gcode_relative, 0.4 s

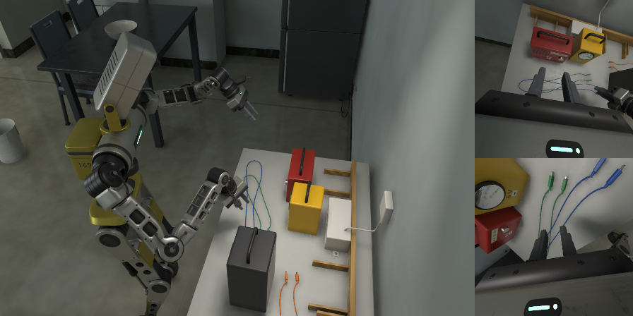R 476 -59 143, 39 22 -89, -69 -58 -44, 24. L 518 207 368, 63 -17 -76, -22 -98 3, 32. Base. Camera 516 -1072 1274, -4 75 -66, 100 3 -3

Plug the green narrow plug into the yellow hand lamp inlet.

T1 G91 G1 X29.2 Y-42.6 Z-35.3 A-1.1 B7.2 C-14.9 S24.1
T2 G91 G1 X8.6 Y-3.4 Z-18.2 A1.5 B2.9 C1.3 S32.0
